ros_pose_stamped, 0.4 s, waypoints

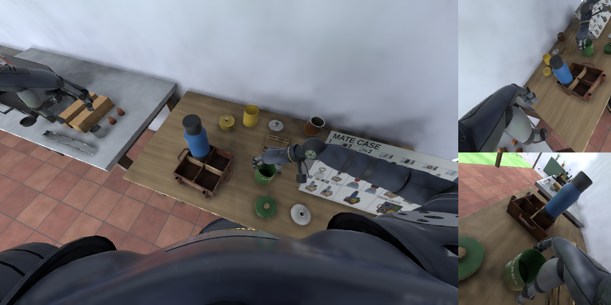R 372 -193 95, 0 0 -100, 39 92 0, 94, tips 15 -8 124, 24 101 126, 6 101 126, -10 40 66, -21 39 59. L 455 389 400, 0 -1 -100, -64 77 -1, 56, tips 15 -11 125, 24 -82 125, 6 -82 125, -10 -40 66, -21 -40 59. Base. Head -5 60. Camera 117 -6 706, 50 -4 -87, -9 -100 0
right_pose: {position: {x: 0.3719, y: -0.1928, z: 0.0952}, orientation: {x: -0.201, y: -0.980, z: -0.001, w: 0.002}}
right_gripper: {position: 0.0942}
right_thumb: {thumb_x: 0.0152, thumb_y: -0.0081, thumb_z: 0.1243}
right_index: {index_x: 0.0237, index_y: 0.1012, index_z: 0.1258}
right_middle: {middle_x: 0.0064, middle_y: 0.1012, middle_z: 0.1256}
right_ring: {ring_x: -0.0096, ring_y: 0.0399, ring_z: 0.0657}
right_little: {little_x: -0.0214, little_y: 0.0395, little_z: 0.0595}
left_pose: {position: {x: 0.4552, y: 0.3893, z: 0.4004}, orientation: {x: 0.341, y: -0.940, z: 0.003, w: 0.002}}
left_gripper: {position: 0.0561}
left_thumb: {thumb_x: 0.0150, thumb_y: -0.0109, thumb_z: 0.1246}
left_index: {index_x: 0.0238, index_y: -0.0819, index_z: 0.1254}
left_middle: {middle_x: 0.0061, middle_y: -0.0822, middle_z: 0.1252}
left_ring: {ring_x: -0.0099, ring_y: -0.0403, ring_z: 0.0663}
left_little: {little_x: -0.0212, little_y: -0.0396, little_z: 0.0594}
base: {forward: 0.0000, left: 0.0000, turn_left: 0.000}
head: {pan: -0.085, tilt: 1.047}

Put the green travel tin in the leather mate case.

right_pose: {position: {x: 0.3718, y: -0.1928, z: 0.0951}, orientation: {x: -0.201, y: -0.980, z: -0.001, w: 0.002}}
right_gripper: {position: 0.0838}
right_thumb: {thumb_x: 0.0152, thumb_y: -0.0039, thumb_z: 0.1250}
right_index: {index_x: 0.0237, index_y: 0.0955, index_z: 0.1258}
right_middle: {middle_x: 0.0063, middle_y: 0.0942, middle_z: 0.1256}
right_ring: {ring_x: -0.0096, ring_y: 0.0399, ring_z: 0.0656}
right_little: {little_x: -0.0209, little_y: 0.0396, little_z: 0.0590}
left_pose: {position: {x: 0.4552, y: 0.3896, z: 0.4003}, orientation: {x: 0.341, y: -0.940, z: 0.003, w: 0.002}}
left_gripper: {position: 0.0562}
left_thumb: {thumb_x: 0.0156, thumb_y: -0.0112, thumb_z: 0.1246}
left_index: {index_x: 0.0239, index_y: -0.0821, index_z: 0.1255}
left_middle: {middle_x: 0.0063, middle_y: -0.0819, middle_z: 0.1252}
left_little: {little_x: -0.0209, little_y: -0.0396, little_z: 0.0595}
